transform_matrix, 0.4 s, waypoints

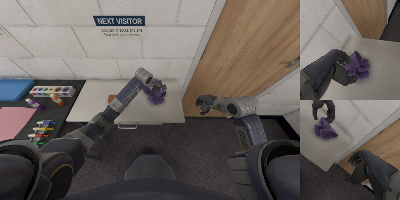R 397 -287 954, 0 0 -100, 99 10 0, 39, tips 15 20 124, 21 74 125, 4 74 125, -13 74 122, -27 77 109. L 553 -42 913, -4 2 -100, -83 55 4, 50, tips 15 -14 124, 21 -79 125, 4 -80 125, -13 -79 122, -28 -81 109. Base. Head 0 55. Camera 105 -1 1460, 57 0 -82, 0 -100 0
right matrix: -0.102 0.995 -0.003 0.397 0.995 0.102 0.002 -0.287 0.002 -0.002 -1.000 0.954; gripper: 0.039; thumb: 0.015 0.020 0.124; index: 0.021 0.074 0.125; middle: 0.004 0.074 0.125; ring: -0.013 0.074 0.122; little: -0.027 0.077 0.109
left matrix: -0.555 -0.831 -0.038 0.553 -0.832 0.555 0.020 -0.042 0.005 0.042 -0.999 0.913; gripper: 0.050; thumb: 0.015 -0.014 0.124; index: 0.021 -0.079 0.125; middle: 0.004 -0.080 0.125; ring: -0.013 -0.079 0.122; little: -0.028 -0.081 0.109
base: 0.000 0.000 0.000
head: 0.001 0.961

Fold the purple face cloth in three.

right matrix: -0.093 0.996 -0.005 0.398 0.996 0.093 0.004 -0.286 0.004 -0.005 -1.000 0.953; thumb: 0.015 0.019 0.124; middle: 0.004 0.074 0.124
left matrix: -0.270 -0.953 -0.135 0.572 -0.963 0.268 0.035 -0.067 0.002 0.139 -0.990 0.886; little: -0.028 -0.082 0.109
